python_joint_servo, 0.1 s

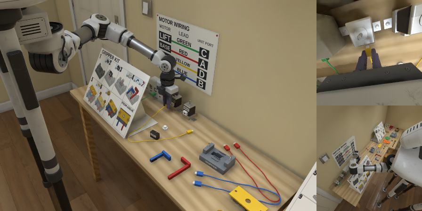R joints -39 93 113 102 92 67 117, 723 -77 44, 1 0 -100, -1 -100 0, 15. Torso joints 680. Base. Camera 10 -909 766, 52 65 -55, 78 -62 0
arm.servo_j([-0.684, 1.627, 1.965, 1.788, 1.607, 1.172, 2.048])
arm.gripper.move(0.015)
torso.move(0.680)
base.move(0.000, 0.000, 0.000)

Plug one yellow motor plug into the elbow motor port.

arm.servo_j([-0.676, 1.619, 1.968, 1.767, 1.607, 1.169, 2.060])
arm.gripper.move(0.000)
